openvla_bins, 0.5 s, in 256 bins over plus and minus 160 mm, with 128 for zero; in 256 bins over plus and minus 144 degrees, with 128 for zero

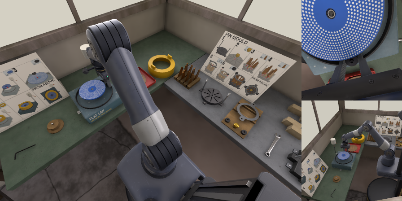R -274 -109 822, -1 56 83, -66 -62 42, 32. Base. Camera 714, 0 -57 -82

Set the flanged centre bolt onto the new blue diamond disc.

128 123 121 128 128 128 1 128 128 128
